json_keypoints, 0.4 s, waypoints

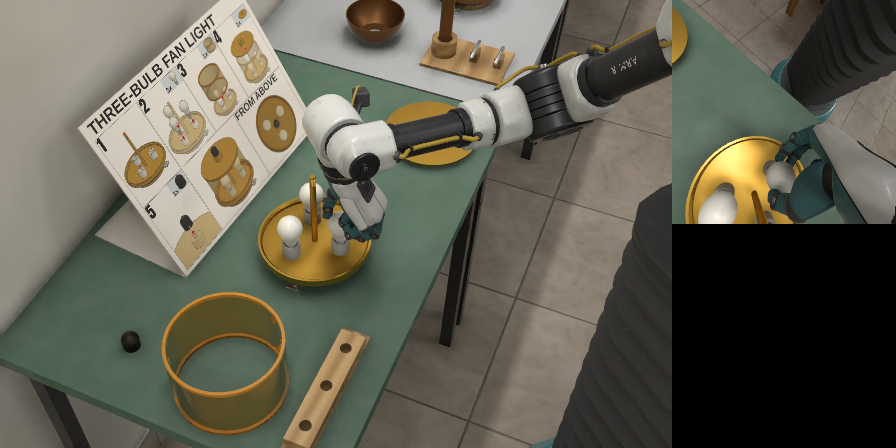R 353 -482 97, 30 -36 -88, -65 60 -47, 33, tips 14 24 124, 24 70 125, 6 73 125, -10 40 60, -21 40 55. Base. Camera 731 348 1115, -27 -61 -75, -91 41 -1
{"arm": {"points": [317.7, -438.7, 203.3, 370.5, -498.2, 109.8, 336.5, -466.5, 85.2], "thumb": [14.2, 23.9, 124.2], "index": [24.3, 70.4, 125.4], "middle": [6.1, 72.7, 125.2], "ring": [-9.9, 40.3, 60.2], "little": [-21.2, 39.7, 54.7]}, "base": [0.0, 0.0, 0.000]}

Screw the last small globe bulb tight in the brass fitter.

{"arm": {"points": [359.5, -422.8, 203.6, 358.4, -496.3, 106.9, 355.9, -463.6, 89.3], "thumb": [19.3, 52.5, 114.9], "index": [22.1, 55.7, 121.5], "middle": [6.1, 57.8, 120.2], "ring": [-9.9, 41.3, 57.2], "little": [-21.4, 40.9, 51.4]}}
